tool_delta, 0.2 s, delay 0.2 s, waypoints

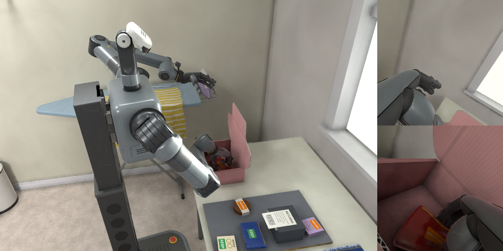R 123 1009 1198, 1 100 0, 92 -1 40, 53, tips 16 12 124, 27 81 125, 6 81 125, -13 40 65. L 60 621 1348, 68 52 -51, -61 2 -79, 96, tips 17 13 122, 29 -106 123, 6 -107 125, -18 -107 121. Base. Camera 1034, -3 53 85, 100 5 0

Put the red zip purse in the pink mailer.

R500500502500500500514t500489501i501511501m500512501r500500501 L500500500 B500500500
